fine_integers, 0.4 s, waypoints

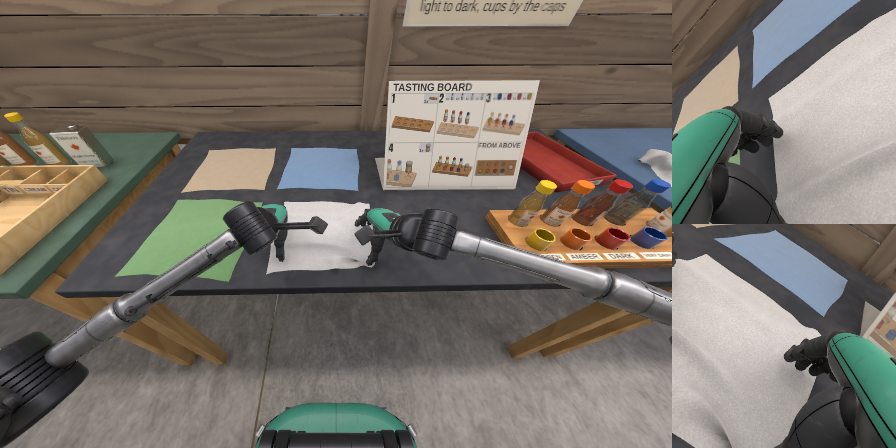R 490 -72 22, 11 23 -97, 97 17 15, 93, tips 17 -2 124, 21 106 124, 4 106 125, -13 107 121, -28 103 103. L 504 134 20, 12 6 -99, -99 -9 -13, 96, tips 16 5 123, 21 -106 124, 4 -106 125, -13 -106 121, -28 -104 102. Base. Head 0 38. Camera 152 0 448, 68 0 -73, 0 -100 0
48965,-7157,2154,-19445,-23572,-3766,9251,1710,-180,12425,2148,10551,12426,417,10590,12531,-1278,10738,12134,-2795,10316,10292,50449,13447,1993,-22303,20209,-745,9600,1629,524,12328,2061,-10594,12388,442,-10577,12507,-1289,-10625,12125,-2836,-10449,10216,0,0,0,7,6648

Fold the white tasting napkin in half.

48012,-7810,1921,-19445,-23619,-3778,9600,1238,-681,12353,2154,10582,12456,342,10623,12526,-1224,10760,12139,-2817,10443,10200,49957,13614,1856,-22268,20196,-753,9600,1478,822,12248,2067,-10592,12388,444,-10548,12503,-1283,-10644,12120,-2841,-10470,10218,1,-2,-1,12,6648
